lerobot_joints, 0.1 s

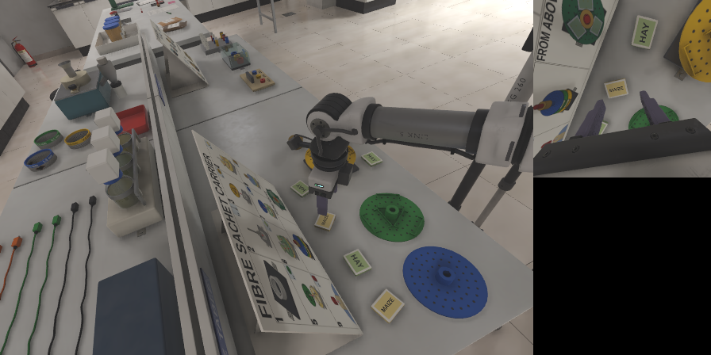R joints -38 104 98 100 77 79 -10, 744 -110 78, 0 -3 -100, -76 -65 2, 61. Torso joints 595. Base. Camera 955 234 563, -16 -70 -70, -92 37 -16
{"j1.pos": -38.1, "j2.pos": 103.7, "j3.pos": 97.8, "j4.pos": 100.5, "j5.pos": 77.0, "j6.pos": 78.6, "j7.pos": -10.5, "grip.pos": 55, "t1.pos": 595.2, "forward.pos": 0.0, "left.pos": 0.0, "turn_left.pos": 0.0}

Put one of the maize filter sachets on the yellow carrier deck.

{"j1.pos": -36.3, "j2.pos": 101.8, "j3.pos": 100.2, "j4.pos": 97.6, "j5.pos": 78.7, "j6.pos": 77.9, "j7.pos": -9.6, "grip.pos": 55, "t1.pos": 595.3, "forward.pos": -0.1, "left.pos": 0.0, "turn_left.pos": 0.0}
